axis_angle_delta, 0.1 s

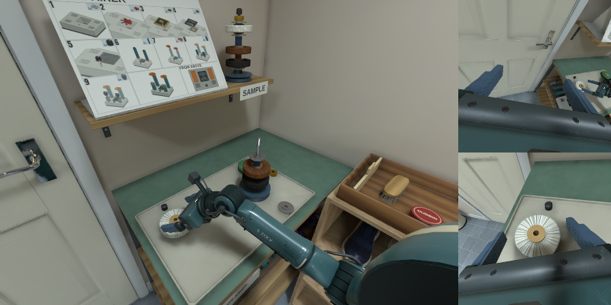R 552 -89 71, 62 53 -58, 65 -76 0, 110. L 354 430 428, 86 -16 -48, -16 -99 5, 110. Base. Head -27 32. Camera 109 -40 552, 76 -38 -53, -45 -89 0

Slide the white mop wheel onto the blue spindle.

right position: 0.4 0.4 -1.0; rotation: 0.37 -0.59 -0.72 0.1
left position: 0.0 0.0 0.0
base: 0.0 0.0 0.0
